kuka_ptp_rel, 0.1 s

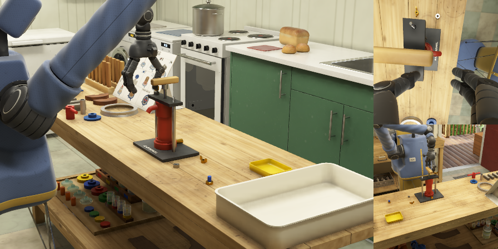R joints 142 22 -108 119 -67 42 5, 559 7 253, 0 0 -100, -100 -6 0, 73, tips 0 -47 176, 15 48 178, -15 48 178. Torso joints 447. Camera -333 -1966 742, 46 84 -28, 88 -48 0

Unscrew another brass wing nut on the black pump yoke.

PTP_REL {A1 -0.29, A2 -0.59, A3 -0.44, A4 -1.44, A5 -0.33, A6 0.01, A7 -1.16}
GRIP(73.1)
